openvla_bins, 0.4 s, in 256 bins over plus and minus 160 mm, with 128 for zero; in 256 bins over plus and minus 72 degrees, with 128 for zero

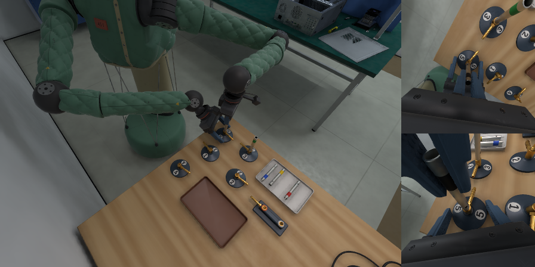R 107 -2 877, 67 63 40, -39 75 -53, 78. L 111 -56 798, -2 57 82, -43 74 -52, 12. Camera 735, 2 -57 -82

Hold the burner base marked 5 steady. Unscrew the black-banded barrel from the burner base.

128 128 128 128 128 128 160 128 128 128 130 82 61 1
